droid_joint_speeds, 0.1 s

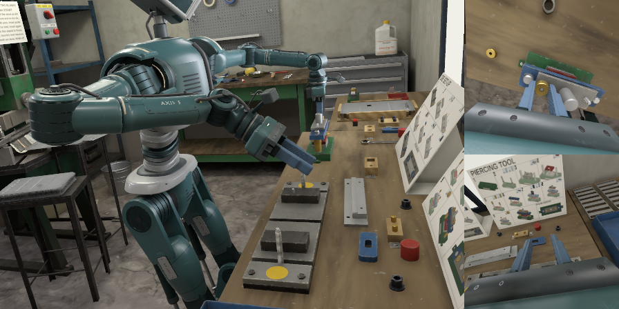R joints 111 87 -120 134 35 -51 -112, 469 -333 223, 81 1 -59, 1 -100 -1, 38. L joints 79 79 -87 99 87 -83 -155, 415 449 127, 1 0 -100, 9 -100 0, 25. Torso joints 461. Base. Camera 579 -1086 502, -32 90 -31, 95 29 -12

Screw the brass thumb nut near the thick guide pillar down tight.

[0.00, 0.00, 0.00, 0.00, 0.00, 0.00, 0.00, 0.65, -0.01, 0.01, 0.01, 0.01, -0.01, 0.01, -0.21, 1.00, 0.000, 0.000, 0.000, 0.00]
